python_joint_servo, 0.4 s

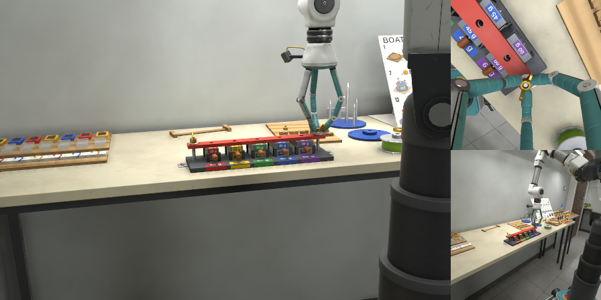R joints -34 136 -29 124 -77 13 -30, 260 -415 71, -1 0 -100, -55 -84 0, 12, tips 0 -12 199, 10 6 199, -11 8 199. Torso joints 419. Base. Camera 25 737 342, 37 -89 -27, -92 -38 -3
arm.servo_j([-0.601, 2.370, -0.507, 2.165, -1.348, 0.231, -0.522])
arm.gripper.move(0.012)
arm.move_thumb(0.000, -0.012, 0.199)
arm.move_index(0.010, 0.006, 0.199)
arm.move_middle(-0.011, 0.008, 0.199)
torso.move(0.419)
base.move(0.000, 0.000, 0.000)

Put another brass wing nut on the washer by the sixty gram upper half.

arm.servo_j([-0.598, 2.371, -0.514, 2.167, -1.347, 0.226, -0.525])
arm.gripper.move(0.015)
arm.move_thumb(0.000, -0.014, 0.199)
arm.move_index(0.011, 0.006, 0.199)
arm.move_middle(-0.012, 0.008, 0.199)
